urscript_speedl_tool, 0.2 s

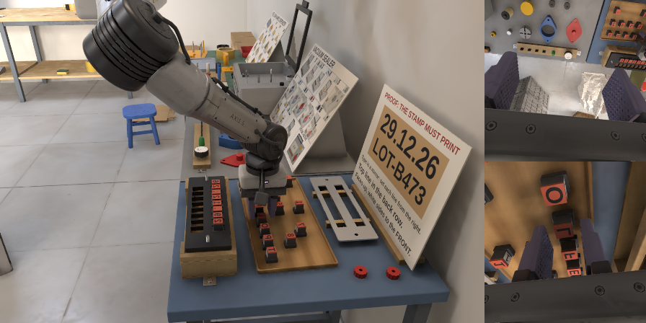R 40 504 711, 0 100 0, -99 0 -12, 33. L 135 64 1083, 0 100 0, 3 0 -100, 94. Base. Camera 546, 0 48 88, 100 0 0

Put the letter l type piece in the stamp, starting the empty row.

speedl(in_tool([0.001, -0.001, 0.031, 0.00, 0.00, 0.00]), a=5) # right
rq_move(165) # right
speedl(in_tool([0.000, 0.000, 0.000, 0.00, 0.00, 0.00]), a=5) # left
rq_move(0) # left
set_base([0.000, 0.000, 0.00])
